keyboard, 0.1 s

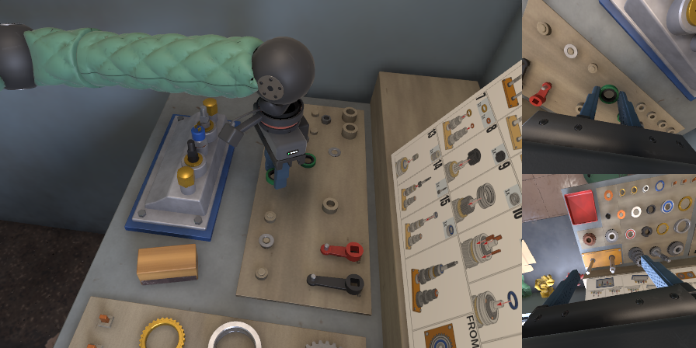R -91 200 -211, 0 100 0, 6 0 100, 110. L 37 530 459, 1 100 0, -34 1 94, 32. Base. Camera 601, 2 76 65, 100 -2 0

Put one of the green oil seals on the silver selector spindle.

L> a14 r13 w11 q2 x32
